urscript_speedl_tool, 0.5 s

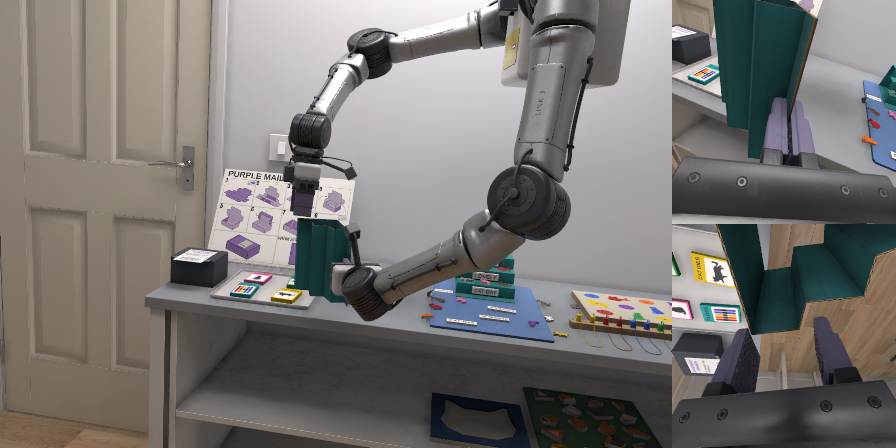R -62 233 1335, -7 100 -5, 18 -4 -98, 52. L 49 330 1215, -18 1 98, 98 0 18, 1. Base. Camera 1250, 1 19 98, 100 -7 0

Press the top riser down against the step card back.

speedl(in_tool([-0.001, -0.007, 0.015, 0.00, 0.13, 0.01]), a=5) # right
rq_move(67) # right
speedl(in_tool([0.000, 0.000, 0.000, 0.00, 0.00, 0.00]), a=5) # left
rq_move(255) # left
set_base([0.000, 0.000, 0.000])
